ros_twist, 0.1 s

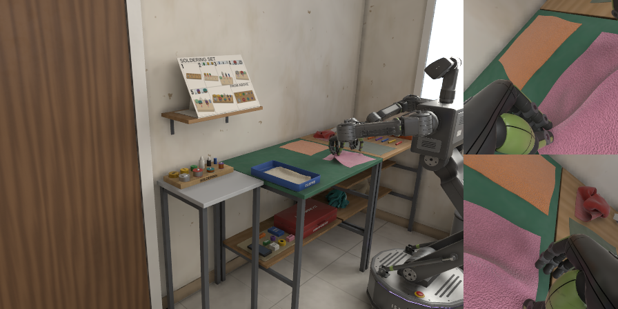R 511 -82 39, -6 0 -100, 98 -18 -6, 44, tips 15 17 125, 21 76 126, 4 76 125, -13 77 121, -27 79 110. L 517 116 50, 4 0 -100, -98 20 -4, 0, tips 15 -36 126, 21 -50 125, 4 -49 127, -13 -47 122, -28 -49 109. Base. Camera -625 1938 711, 71 -63 -31, -66 -75 0

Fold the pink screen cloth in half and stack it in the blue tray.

right_twist: {linear: {x: 0.001, y: -0.003, z: 0.006}, angular: {x: -0.02, y: 0.03, z: 0.00}}
right_gripper: {position: 0.044}
right_thumb: {thumb_x: 0.000, thumb_y: 0.000, thumb_z: 0.000}
right_index: {index_x: 0.000, index_y: 0.000, index_z: 0.000}
right_middle: {middle_x: 0.000, middle_y: 0.000, middle_z: 0.000}
right_ring: {ring_x: 0.000, ring_y: 0.000, ring_z: 0.000}
right_little: {little_x: 0.000, little_y: 0.000, little_z: 0.000}
left_twist: {linear: {x: 0.000, y: -0.003, z: 0.010}, angular: {x: 0.00, y: 0.00, z: 0.00}}
left_gripper: {position: 0.000}
left_thumb: {thumb_x: 0.000, thumb_y: 0.000, thumb_z: 0.000}
left_index: {index_x: 0.000, index_y: 0.000, index_z: 0.000}
left_middle: {middle_x: 0.000, middle_y: 0.000, middle_z: 0.000}
left_ring: {ring_x: 0.000, ring_y: 0.000, ring_z: 0.000}
left_little: {little_x: 0.000, little_y: 0.000, little_z: 0.000}
cmd_vel: {linear: {x: 0.000, y: 0.000}, angular: {z: 0.00}}
